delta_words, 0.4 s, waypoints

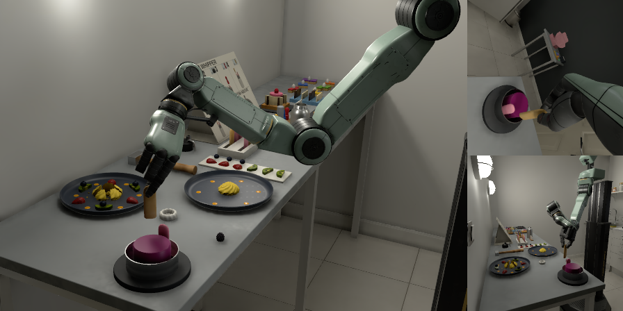R -167 491 1061, -42 90 -12, 11 -8 -99, 0, tips 20 44 149, 22 69 150, 8 54 78, -14 50 69. Base. Camera 672, 1 36 93, 100 -3 0

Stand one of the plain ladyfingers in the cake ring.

R down 40 away 1 tipnear 1 ccw 1 tipright 1t501506498i501494498m500499500r500500501 B500500500
